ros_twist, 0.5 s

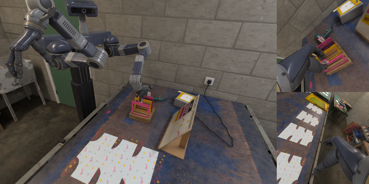R 389 -442 588, 14 6 -99, 12 -99 -5, 96, tips 15 -12 123, 21 106 124, 4 106 125, -13 107 122, -28 104 102. L 471 134 202, 0 -3 -100, 29 -96 3, 19, tips 15 -30 125, 24 -64 126, 6 -64 125, -10 -40 66, -22 -39 60. Base. Camera 971 -594 790, -51 69 -51, 79 61 5

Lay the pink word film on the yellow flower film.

right_twist: {linear: {x: 0.000, y: 0.000, z: 0.000}, angular: {x: 0.00, y: 0.00, z: 0.00}}
right_gripper: {position: 0.096}
right_thumb: {thumb_x: 0.000, thumb_y: 0.000, thumb_z: 0.000}
right_index: {index_x: 0.000, index_y: 0.000, index_z: 0.000}
right_middle: {middle_x: 0.000, middle_y: 0.000, middle_z: 0.000}
right_ring: {ring_x: 0.000, ring_y: 0.000, ring_z: 0.000}
right_little: {little_x: 0.000, little_y: 0.000, little_z: 0.000}
left_twist: {linear: {x: 0.000, y: 0.000, z: -0.001}, angular: {x: 0.00, y: 0.00, z: 0.00}}
left_gripper: {position: 0.006}
left_thumb: {thumb_x: 0.000, thumb_y: -0.016, thumb_z: 0.000}
left_index: {index_x: 0.000, index_y: 0.016, index_z: 0.000}
left_middle: {middle_x: 0.000, middle_y: 0.013, middle_z: 0.000}
left_ring: {ring_x: 0.000, ring_y: 0.000, ring_z: 0.000}
left_little: {little_x: 0.000, little_y: 0.000, little_z: 0.000}
cmd_vel: {linear: {x: 0.000, y: 0.000}, angular: {z: 0.000}}
